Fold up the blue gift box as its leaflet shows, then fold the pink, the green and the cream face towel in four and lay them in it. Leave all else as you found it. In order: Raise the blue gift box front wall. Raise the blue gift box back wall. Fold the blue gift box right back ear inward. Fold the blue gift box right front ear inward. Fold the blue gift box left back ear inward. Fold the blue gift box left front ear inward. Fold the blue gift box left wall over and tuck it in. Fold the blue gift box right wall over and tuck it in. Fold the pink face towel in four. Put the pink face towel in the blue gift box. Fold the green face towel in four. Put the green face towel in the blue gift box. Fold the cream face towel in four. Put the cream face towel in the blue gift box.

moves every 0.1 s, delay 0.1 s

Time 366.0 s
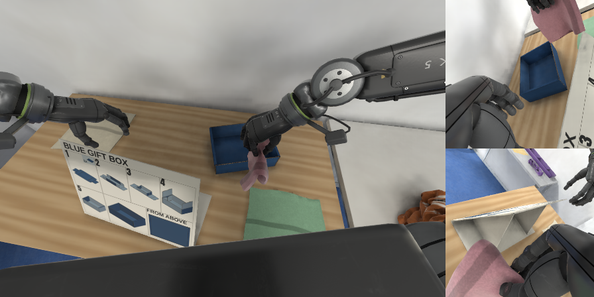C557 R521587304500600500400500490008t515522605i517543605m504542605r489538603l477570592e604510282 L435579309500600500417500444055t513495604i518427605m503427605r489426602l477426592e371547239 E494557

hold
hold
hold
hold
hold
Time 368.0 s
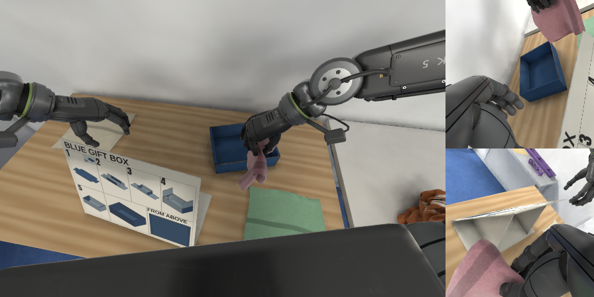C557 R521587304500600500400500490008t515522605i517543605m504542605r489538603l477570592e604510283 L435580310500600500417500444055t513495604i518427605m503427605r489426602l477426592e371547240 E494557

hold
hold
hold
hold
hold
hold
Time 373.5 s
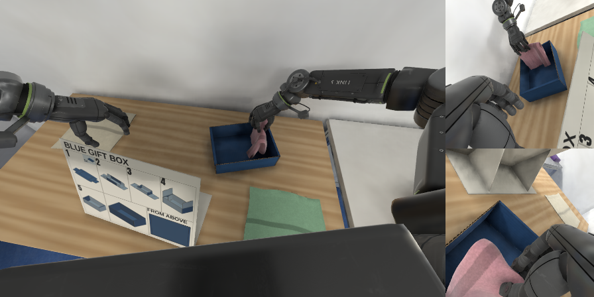C557 R535624351500600500401500485008t516522605i517543605m504542605r489538603l477570592e598548304 L435580309500600500417500444055t513495604i518427605m503427605r489426602l477426592e371547240 E494557

R515499501501500495500m500496499
R514499501501500494500
R511500501501500494500
R508500500501499493500
R504502499501499493500
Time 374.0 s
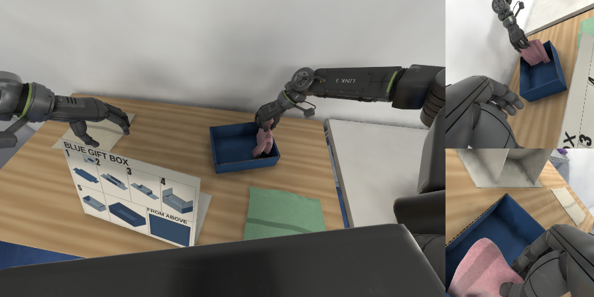C557 R541624352507600501401507486008t516522605i517542605m503542606r489538603l477570592e599547303 L435579309500600500417500444055t513495604i518427605m503427605r489426602l477426592e371547240 E494557

R499505499501500493500
R493509498501500493500
R487511497501500494500e488504509
R482509496501500495500e486504510
R479507496501500496500e485502510
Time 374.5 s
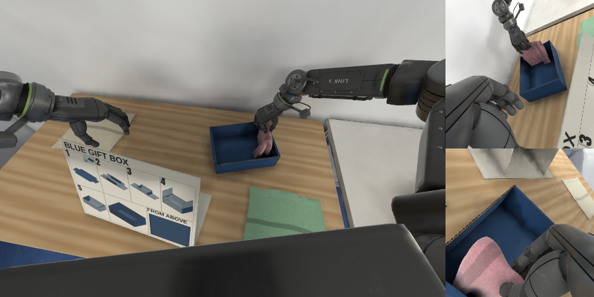C557 R541628352517598502403517485008t516522605i517542605m503542606r489538603l477570592e596545306 L435580309500600500417500444055t513495604i518427605m503427605r489426602l477426592e371547240 E494557

R478505495501500496500e483497510
R478504495501500496500
R478504495501500497500
R478505496501500497500
R478508496
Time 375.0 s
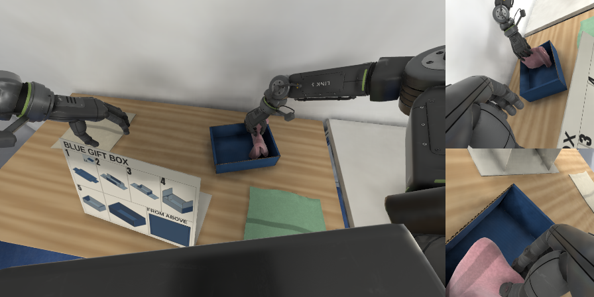C557 R532630350523597503404523485008t516522605i517542605m503542606r489538603l477570592e589545310 L435579309500600500417500444055t513495604i518427605m503427605r489426602l477426592e371547240 E494557

R479510496501500498500
R480511496501500498500
R481512496
R482513496500500498500
R483514496
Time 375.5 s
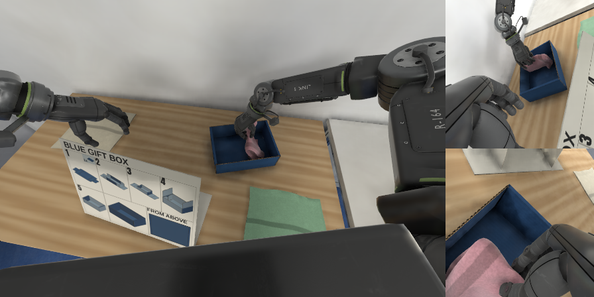C557 R522634349526596504405527486008t516522605i517542605m503542606r489538603l477570592e581545314 L435579309500600500417500444055t513495604i518427605m503427605r489426602l477426592e371547240 E494557

R484514496
R485514497
R486515496
R488516497
R489516497
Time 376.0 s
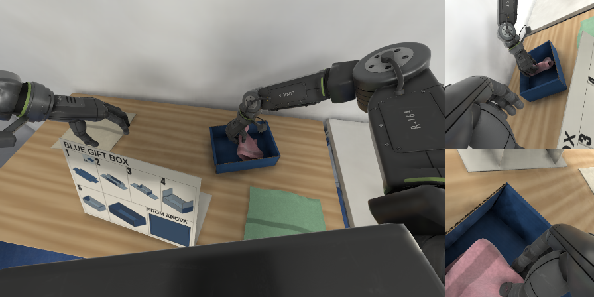C557 R515641348528596504405528486008t516522605i517542605m503542606r489538603l477570592e574549317 L435579309500600500417500444055t513495604i518427605m503427605r489426602l477426592e371547239 E494557

R490516497501500501500
R490515497
R492515497500500502500
R492514498500500502500
R494514498500500502500
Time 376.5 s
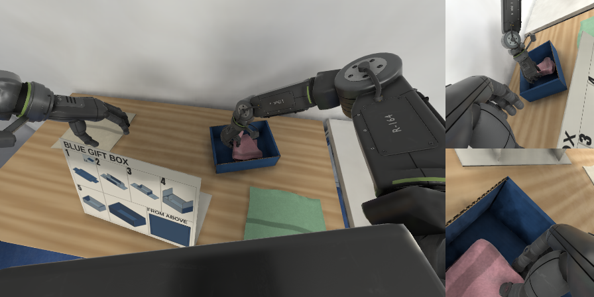C557 R511648347527596504405527486008t516522605i517542605m503542606r489538603l477570592e569554318 L435579309500600500417500444055t513495604i518427605m503427605r489426602l477426592e371547239 E494557

R495513498500500502500
R497509498
hold
hold
hold
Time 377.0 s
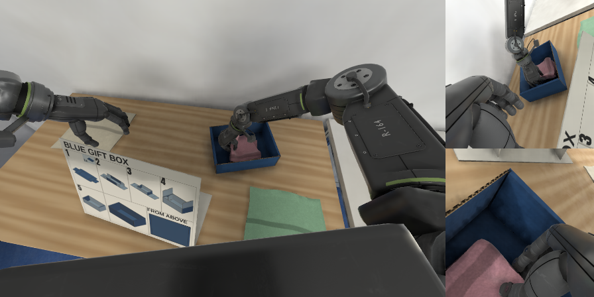C557 R508653347524597504404525486008t516522605i517542605m503542606r489538603l477570592e567559318 L435579309500600500417500444055t513495604i518427605m503427605r489426602l477426592e371547239 E494557

Rr500500499
R502499500t498508498i500501500m500504500r499507501
R503498500t497497499i500515501m500512500r499518502
R504497500t497489500i500522501m500521500r499528500
R504496499500500501500t497487500i500520499m500518499r499522500
R504495499500500502500t499490500i500515498m500516499r500514498
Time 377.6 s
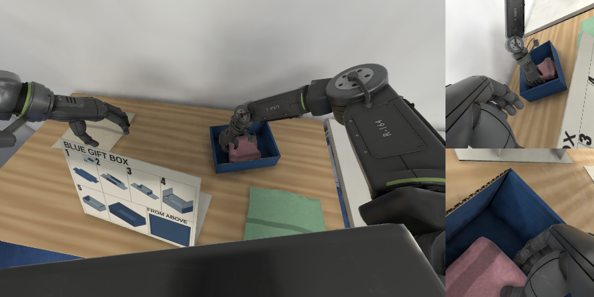C557 R509652347524597504404525486028t513517605i518559607m503557606r488559604l477570592e568558318 L435579309500600500417500444055t513495604i518427605m503427605r489426602l477426592e371547239 E494557

R504493500500500503500t500496500i500507499r501505499
R504491500500500504500i500503500m500504500r502503499
R505486500499500504500
R507481500499500505500
R509475499499500506500
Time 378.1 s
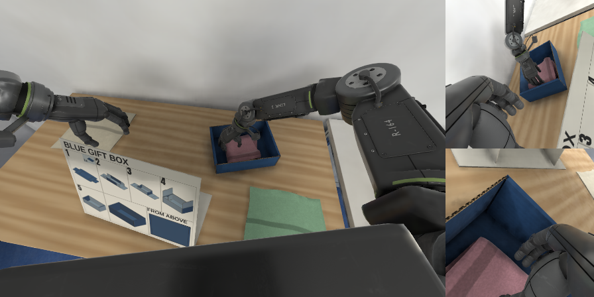C557 R510648347520598503403520486046t513510605i518569605m503568605r490569602l477570592e572557317 L435579309500600500417500444055t513495604i518427605m503427605r489426602l477426592e371547239 E494557

R511470498499500508500
R515465496498500510500
R518462496498500511500
R522463494498500512500
R523466493498500513500
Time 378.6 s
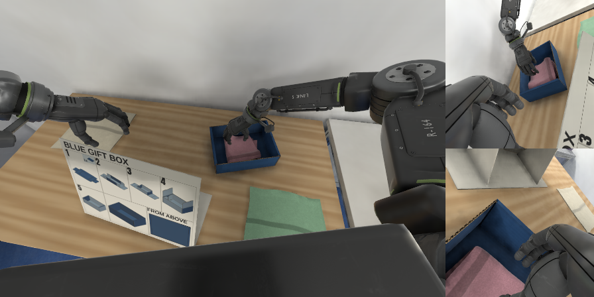C557 R515635346507600502401507485046t513510605i518569606m503568605r490569602l477570592e584553313 L435579309500600500417500444055t513495604i518427605m503427605r489426602l477426592e371547239 E494557

R522471493498500512500
R519478493498500510500
R512487495498500507500
R506494497
hold
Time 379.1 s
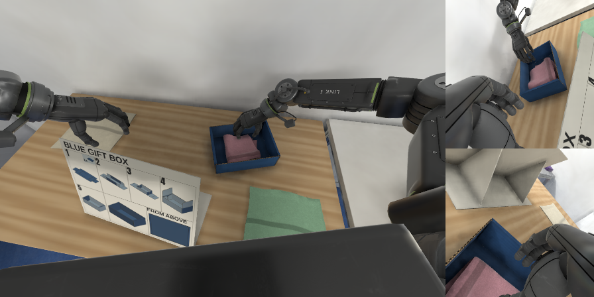C557 R522625344493600500401493486046t513510605i518569606m503568605r490569602l477570592e598553305 L435579309500600500417500444055t513495604i518427605m503427605r489426602l477426592e370547240 E494557

hold
hold
hold
B497499498
B490495494
B478489487
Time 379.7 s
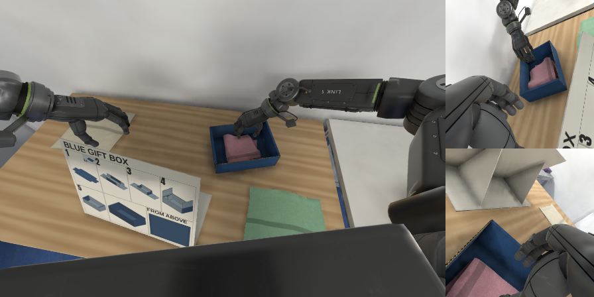C557 R522625344491600499401491486046t513510605i518569606m503568605r490569602l477570592e598553304 L435579309500600500417500444055t513495604i518427605m503427605r489426602l477426592e371547239 E494557

B467483480
B457478474
B449474469
B444472466
B442472465
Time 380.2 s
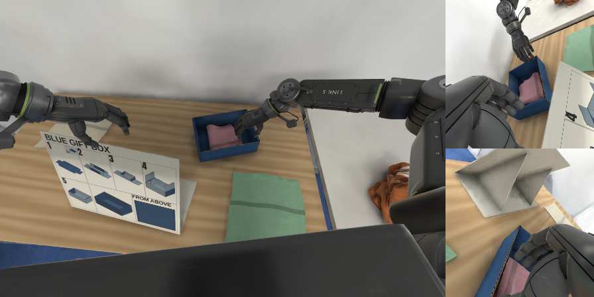C557 R523624343491600499401491486046t513510605i518569606m503568605r490569602l477570592e599553303 L436579309500600500417500444055t513495604i518427605m503427605r489426602l477426592e371547239 E494557

B442472465
B445473467
B451476470
B459480475
B469484480
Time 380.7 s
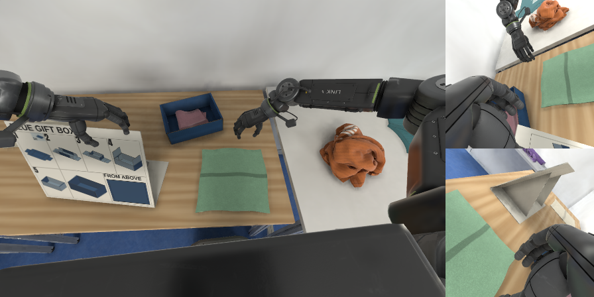C557 R522624344491600499401491486046t513510605i518569606m503568605r490569602l477570592e597553305 L435579310500600500417500444055t513495604i518427605m503427605r489426602l477426592e370547241 E494557

B480490487
hold
hold
hold
hold
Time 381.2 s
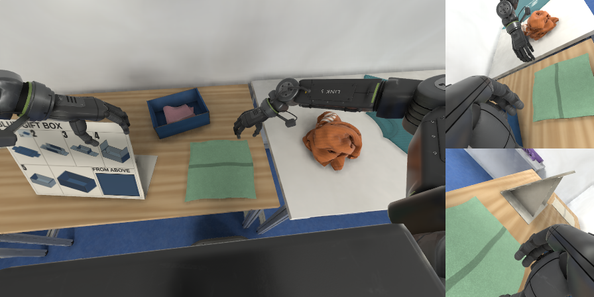C557 R522625345491600499401491486046t513510605i518569606m503568605r490569602l477570592e597553305 L435579310500600500417500444055t513495604i518427605m503427605r489426602l477426592e370547241 E494557

hold
hold
hold
hold
hold
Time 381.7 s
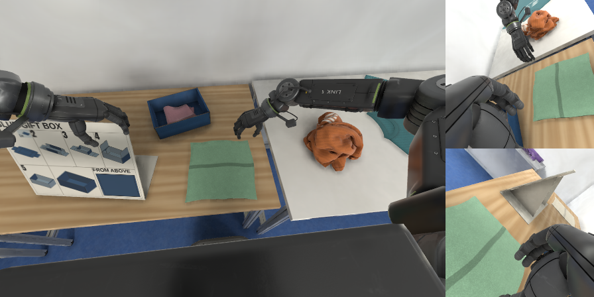C557 R522624344491600499401491486046t513510605i518569606m503568605r490569602l477570592e598553305 L435579309500600500417500444055t513495604i518427605m503427605r489426602l477426592e370547240 E494557

R500503498501502502500t500495500i500505500m500505500r500505500l500503500 L504504501500499500500
R500505496501505505500 L508509502500498500500
R501508494502508507500i500504500 L511513503500497500500
R501509494502509508500 L512515505500496500500
R500510494502509508500 L513517506500495500500
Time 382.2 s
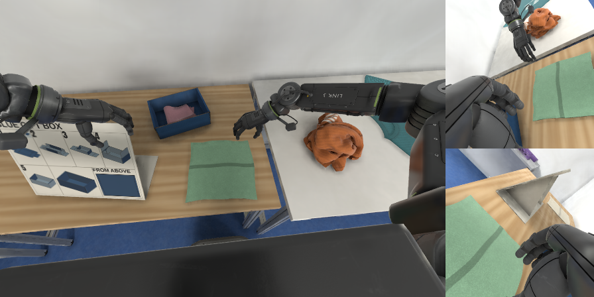C557 R522626343487599500401487490054t513506605i518573606m503573605r490573602l477573592e600555303 L437582310500600500418500443055t513495604i518427605m503427605r489426602l477426592e371547241 E494557

R500511494502509508500 L514519506500495500500
R500511494502510509500 L514520507501495500500
R500512493502511510500 L515521507501495500500
R500511492502511510500 L515521507501495500500
R500511492502512510500 L516522506500494500500
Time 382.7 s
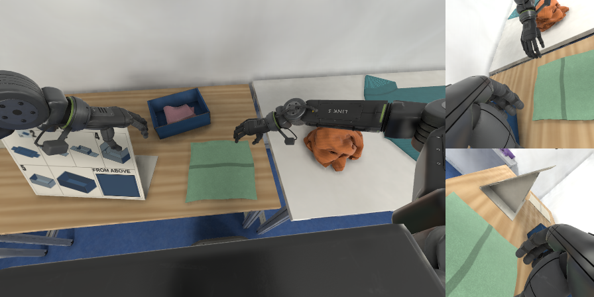C557 R521631341475597506403475504055t513505605i518573606m503573605r490574602l477573592e605561297 L443590314500600500422500437055t513495604i518427605m503427605r489426602l477426592e372547247 E494557

R501510493501513508500 L516523507500494500500
R501510493500514505500 L516524507500494500500
R500509494498515501500 L516525507501494500500
R499508494497516498500 L516526507501494500500
R499506494496517497500 L516527507501493500500e508506524
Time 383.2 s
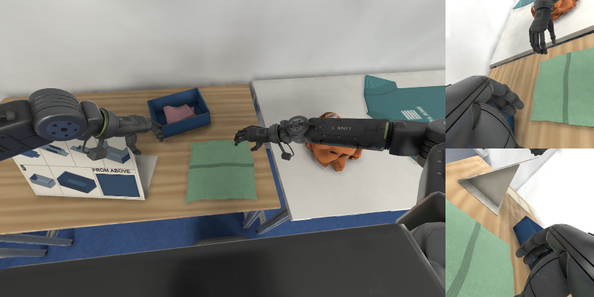C557 R521636339468594512409466522055t513505605i518573606m503573605r490574602l477573592e609565292 L449600317500600499428499430055t513495604i518427605m503427605r489426602l477426592e374549256 E494557

R500505493496517497500 L516527507501493500500
R501505494496517497500 L516527507501491500500
R502505494495517497500 L516526507500490499500
R503504495495517496500e484479516 L516526507500489499500
R503504494495518496500e486484513 L516526507500488500500
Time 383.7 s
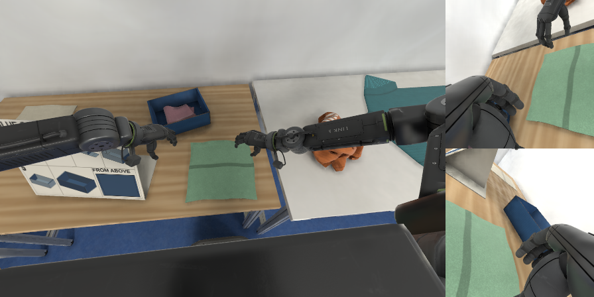C557 R521638337475596514416471547055t513505605i518573606m503573605r490574602l477573592e604555299 L456612321500600500437500422055t513495604i518427605m503427605r489426602l477426592e378553266 E494557

R503504494495518496500e489490511 L516527507501488500500
R503505494495517496500 L516526507501488500500
R503504495496517496500 L515526506501488500500
R502504494496517496500 L514526505501488500500
R502504494496517496500e499513499 L513526505500488500500
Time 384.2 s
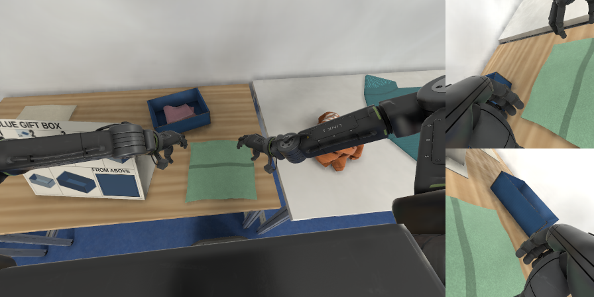C557 R523640335483598512430479569055t513505605i518573606m503573605r490574602l477573592e599550303 L463623324500600500452500413055t513495604i518427605m503427605r489426602l477426592e384561275 E494557

R502505494495517496500e503518497 L513525505500489500500
R503506494495516496500e504520496 L512525504500489500500
R503506495496516497500e500516499 L511524503501489500500
R502507495496516497500e500517499 L509524502501489500500
R502507495496515497500e498521498 L508523502501490500500
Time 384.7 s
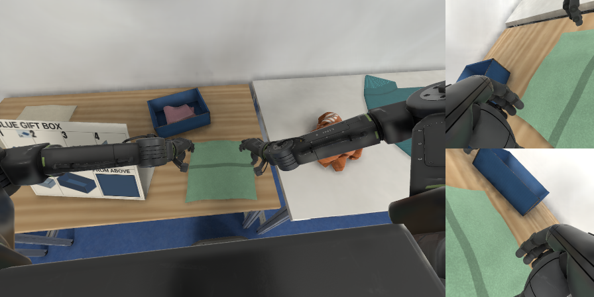C557 R524643333491599509449488585055t513505605i518573606m503573605r490574602l477573592e599556303 L468635327500600499467500406055t513495604i518427605m503427605r489426602l477426592e391571281 E494557

R501508495496515497500e497521499 L508522501501490500500
R501509495496514497500 L508522501501490500500
R501509496497514497500 L507521500500491500500
R501509496497513498500 L504521500500491500500
R500510496497512498500 L503520499500493500500e511512503
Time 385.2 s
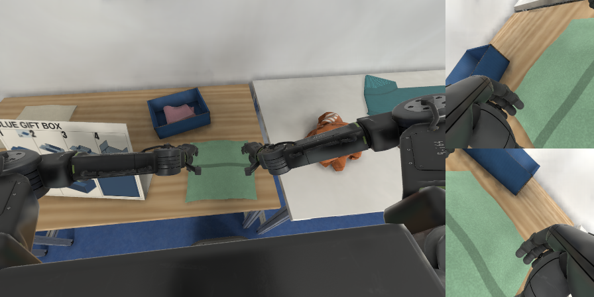C557 R525646331497600504469495595055t513505605i518573606m503573605r490574602l477573592e598563303 L471645328500600500482500402055t513495604i518427605m503427605r489426602l477426592e397579283 E494557

R500511496497511498500 L501519499501495500500
R500517496498508498500 L501519499501497500500
R500521496 L500518499
R500522497 L500517499
R500518498 L500516499
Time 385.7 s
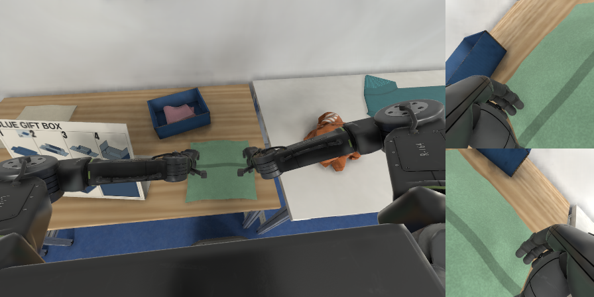C557 R525653329500600500483500599055t513505605i518573606m503573605r490574602l477573592e594568305 L472654328500600501489501401055t513495604i518427605m503427605r489426602l477426592e401585283 E494557

R500513499 L500512499
R500509499 L500509499
hold
Re497499502 L500502499
hold
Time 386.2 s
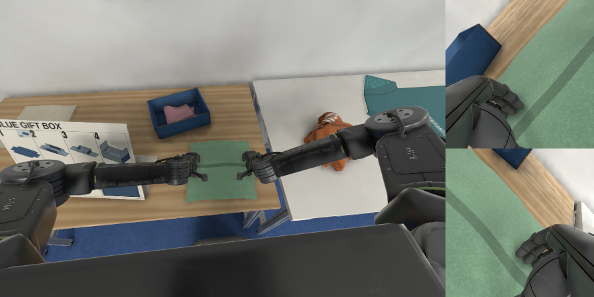C557 R525659329500600500483500599055t512505605i518573606m503573605r490574602l477573592e592572305 L472658328500600501489501401055t513495604i518427605m503427605r489426602l477426592e402587282 E494557

hold
Li500499500
hold
Rt500505500i500496500m500495500r500495500l500495500 Lt500495500i500504500m500505500r500505500l499503500
Ll499503500
Rr500495500l500495500 Lt500495500r500505500l499502499
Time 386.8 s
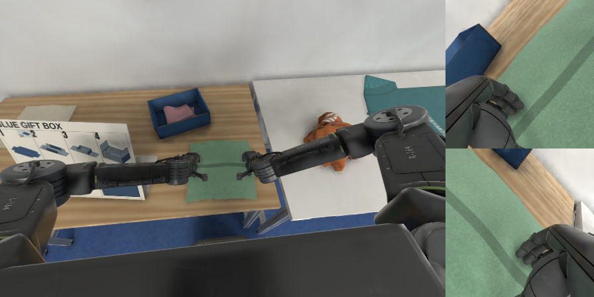C557 R525659330500600500483500599053t512506605i518572606m503571605r490571602l477570592e592572305 L472659328500600501489501401053t512494604i518428605m503428605r489429602l477429593e402587283 E494557

Rt500505500i500496500m500495500r500495500l500495500 Lt500495500i500505500m500505500r500505500
Ri500495500m500495500r500495500l500495500 Lt500495500i500505500m500505500r500505500
Rt500505500m500495500r500495500l500495500 Lt500495500i500505500m500505500r500505500l500502499
Rt500505500i500495500m500495500r500495500l500495500 Lt500495500i500505500m500505500r500505500l500506500
Ri500495500m500495500r500495500l500495500 Lt500495500i500505500m500505500r500505500l500506500
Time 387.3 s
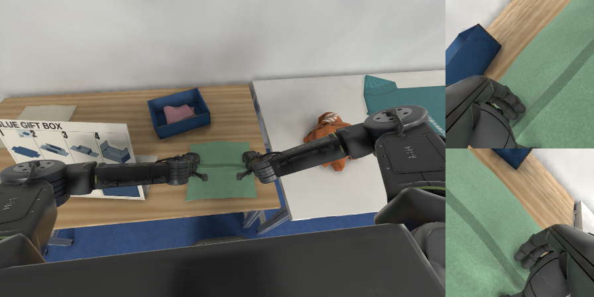C557 R525659330500600500483500599042t512511605i518567606m503565605r490564602l477563592e592572305 L472659328501600501489501401043t512490604i518434605m503435605r489436602l477431591e402587283 E494557

Rt500505500i500495500m500495500r500495500l500495500 Lt501495500i500505500m500505500r500505500l500506500
Rt500505500i500494500m500495500r500495500l500495500 Lt501495500i500506500m500505500r500505500l500506500
Rt500505500i500494500m500495500r500495500l500495500 Lt501495500i500506500m500505500r500505500l500506500
Rt500505500i500494500m500495500r500495500l500495500 Lt500495500i500506500m500504500r500505500l500505500
Rt500506500i500494500m500495500r500495500l500495500 Lt500495500i500506500m500504500r500505500l500505500
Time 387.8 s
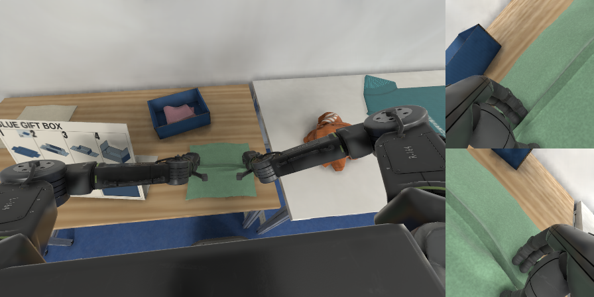C557 R525659330500600500483500599030t512516605i518559606m503558605r490556602l477555592e592572305 L472659328501600501489501401031t512486604i518442606m503442605r489444602l477441591e402587283 E494557

Rt501506500i500494500m500495500r500495500l500495500 Lt500495500i500506499m500504500r500505500l500505500
Rt501506500i500493500m500495500r500495500l500495500 Lt500495500i500507499m500504500r500505500l500505500
Rt500506500i500493500m500495500r500495500l500495500 Lt500494500i500506500m500504500r500505500l500505500
Rt500506499i500493499m500495500r500495500l500495500 Lt500494500m500504500r500505500l500505500
R501502499t500507499i500492499m500495500r500494500l500494500 Lt500494500i500505500m500504501r500505500l500505500
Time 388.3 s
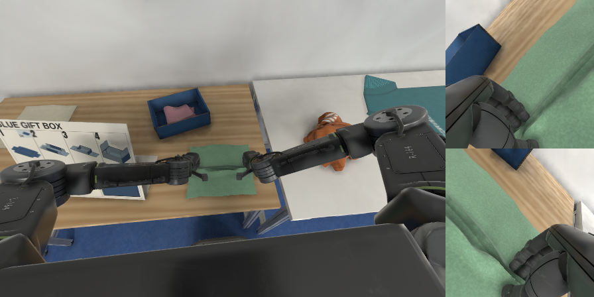C557 R525659330500600500483500599016t512523605i518551606m503551605r490549602l476547592e592572305 L473659328501600501489501401020t512481605i518449606m504448605r489451602l477448591e402587283 E494557

Rt500506500i500493500m500495500r500494500l501494500 Lt501493500i500507500m500504501r500505500l500505500
Rt500505500i499494500m500495500r500494500l501495500 Lt501493500i500507500m500505500r500505500l500505500
Rt500506500i499493499m500495500r500494499 Lt500493500i499508499m500506500r500505500l500505500
Rt500509499i499497499m500494500 Lt500492500i499508498m500506500r500506500l500505500
Rt500504499m500494499 Lt500491499m500506500l500505500
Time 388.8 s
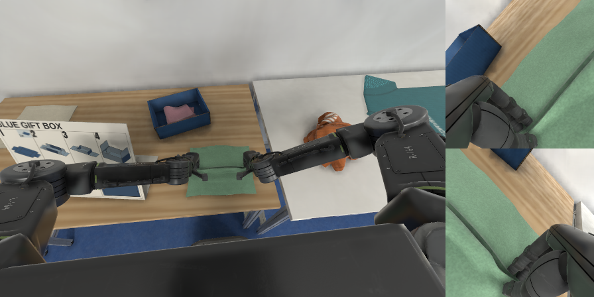C557 R525659330500600501483499599007t512525606i518545606m503545606r489541603l477540592e592572305 L473658328501600501489501401008t513476605i518456606m504454606r489458602l477456592e402587283 E494557

Rt500507499i500497499r500498500 Lt500496499m500506499
Rt501512497i500493498m500497498 Lt500492498i500503499m500503499
Rt501517496i499491497m500496498 Lt501487497i499506498m500503498
Rt501518495i499490497 Lt501482495i499508497m500503498
Rm501495498 Lt501482495
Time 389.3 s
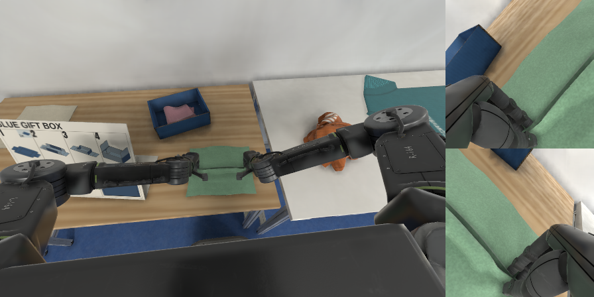C557 R525658330500600500483499599006t512526606i518544606m503543606r489539603l477540592e592572305 L473658328501600501489501401004t513474606i518458606m503457606r489462603l477460592e402587283 E494557

Lm500504498
Rt502518495i499491497
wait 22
R501500499 L499500499
R501497499 L499497499
R501494498500500501500 L499494499
R501490498m500494497 L499490499500500500500
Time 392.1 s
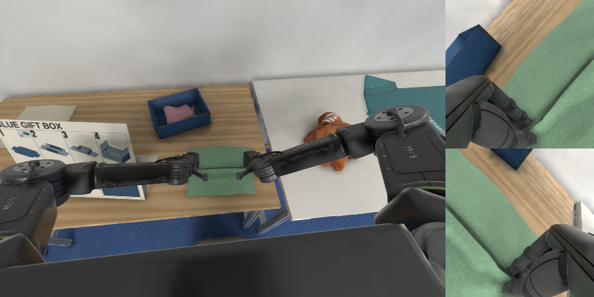C557 R525658329500600500483500599005t513526606i518544606m504544607r489539603l477540592e592572305 L473658328501600501489501401004t513473606i518457606m503457606r489462603l477460592e402587283 E494557

R501486497500500501500 L499486498500500499500
R502484497500500501500 L499483497
R502483497500500502500 L500482497500500498500e494490502
R502482497 L501481497499500497500
R503481497500499502500e509487497 L501480496499499497500
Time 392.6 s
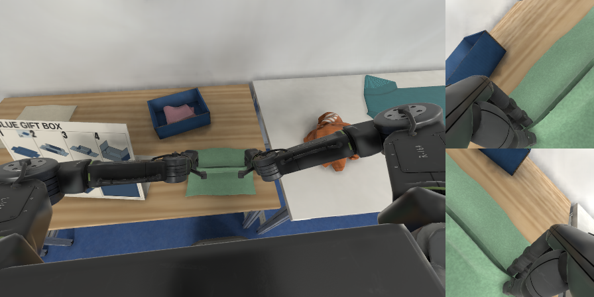C557 R525653328498600500483499599005t513526606i518544606m504544607r489539603l477540592e595569304 L473652327502600501489501401003t513473606i518457606m503457606r489462603l477460592e400585282 E494557

R503480496500499503500e511485496 L501479495500499497500
R504479495500499503500 L502478494500499497500
R504479495499499503500 L503478493500499497500
R505479494499499503500 L504479491500499497500
R506479494500499503500 L504480489500499497500
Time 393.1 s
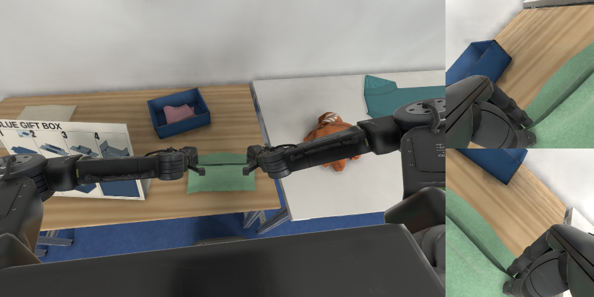C557 R526644327494600500482499598005t513526606i518544606m504544607r489539603l477540592e600563302 L474644325507600500491501400003t513473606i518457606m503457606r489462602l477460592e397581282 E494557

R507479493500498503500 L505482488500499497500
R507480493500498503500 L506482487500498498500
R507481493500498503500 L506483487500498498500
R507482494 L506484488500499498500
R507483494500499502500 L505485490500499498500
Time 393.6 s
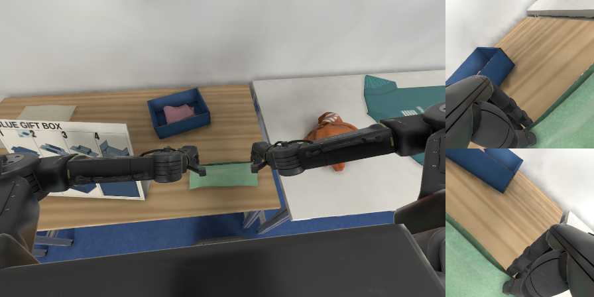C557 R529636325489599499480499598005t513526606i518544606m504544607r489539603l477540592e606559296 L476636321510599501493501400003t513473606i518457606m503457606r489462602l477460592e396580282 E494557

R506485494500498503500e511489489 L505486491500499497500e500494503
R505486494e511490489 L505486493e500495503
R506488495500499502500 L504488494501499498500e500496503
R505490496499499502500 L504489495501499498500
R504492497 L503492496500499498500
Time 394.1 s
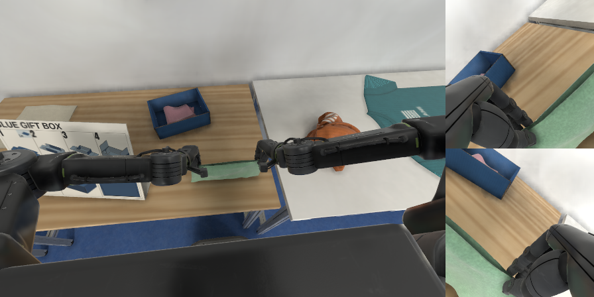C557 R531629322486599499478498597005t513526606i518544606m504544607r489539603l477540592e611555291 L479630317514599501494502400003t513473606i518457606m503457606r489462602l477460592e396578283 E494557

R502495498500499501500 L502494497
R501497498
hold
hold
hold
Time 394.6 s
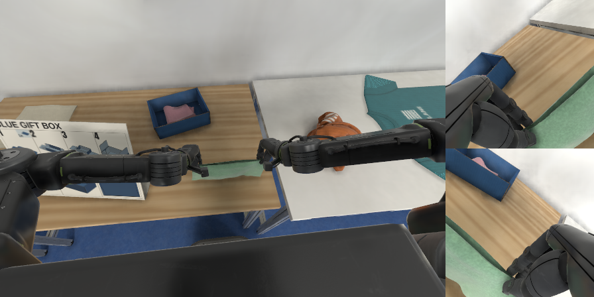C557 R532627322485599498477498597005t513526606i518544606m504544607r489539603l477540592e613554289 L480627317516599501495502400003t512473606i518457606m503457606r489462602l477460592e396578283 E494557

hold
hold
hold
hold
hold
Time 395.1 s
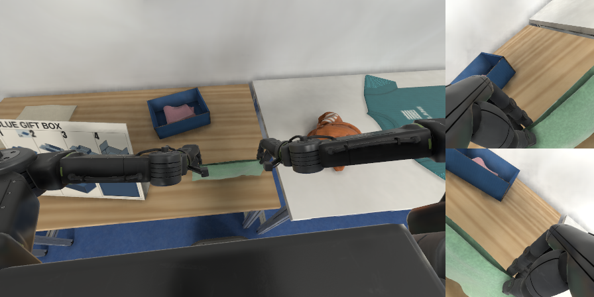C557 R532627322485599498477498597005t513526606i518544606m504544607r489539603l477540592e613554289 L480627317516599501495502400003t512473606i518457606m503457606r489462602l477460592e396578283 E494557

hold
hold
hold
hold
hold
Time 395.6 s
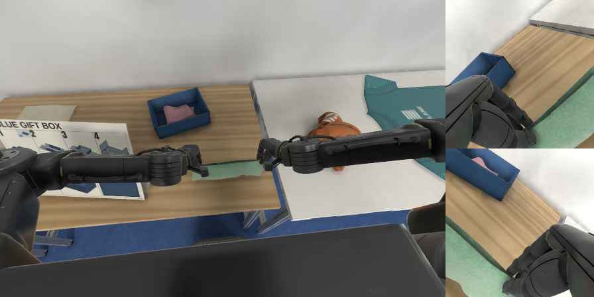C557 R532627322485599498477498597005t513526606i518544606m504544607r489539603l477540592e613554289 L480627317516599501495502400003t512473606i518457606m503457606r489462602l477460592e396578283 E494557

hold
hold
hold
hold
hold
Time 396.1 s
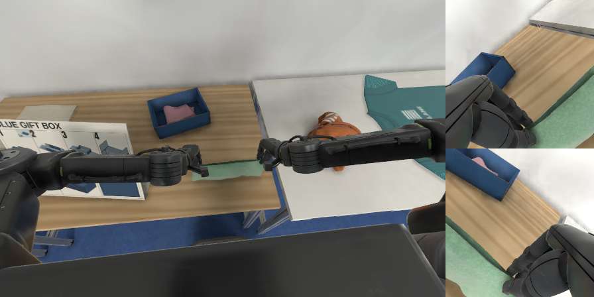C557 R532627322485599498477498597005t513526606i518544606m504544607r489539603l477540592e613554289 L480627317516599501495502400003t512473606i518457606m503457606r489462602l477460592e396578283 E494557

hold
R500503499 L499503500
R500507500 L499507501
R500510501 L499510501500500501500
R500511503500500499500 L499512502
R499512505 L499512504
R499512507500500498500 L499512507500500501500
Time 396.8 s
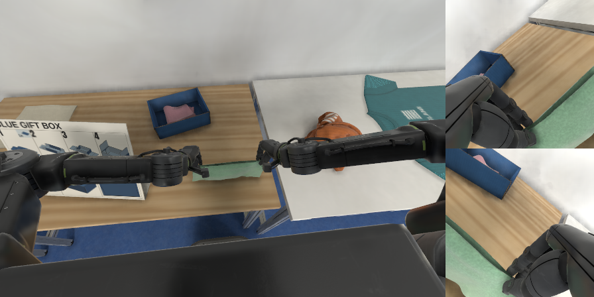C557 R532630322485599498477498597005t513526606i518544606m504544607r489539603l477540592e613555290 L479630317515599501495502400003t512473606i518457606m503457606r489462602l477460592e397579283 E494557

R499510511 L498510510
R498508514499500499500 L498509514499500501500
R498507516499500499500 L498507516499500501500
R498506517499500498500 L498505518499500501500
R498505518499500498500 L498504519499500501500
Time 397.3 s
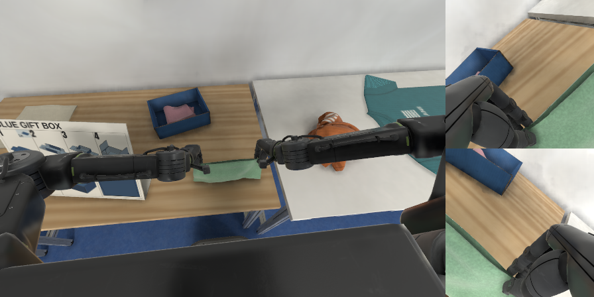C557 R532635327487599497477500597005t513526606i518544606m504544607r489539603l477540592e610557293 L479635322513599500495500400003t512473606i518457606m503457606r489462602l477460592e398580284 E494557

R498505519 L497505520498500501500e505494507
R498506520498500499500 L497506520498500501500
R498508520498499498500 L497508519498500502500
R498510519498500498500 L498510518498500502500
R498511518498500497500 L498512518498500502500
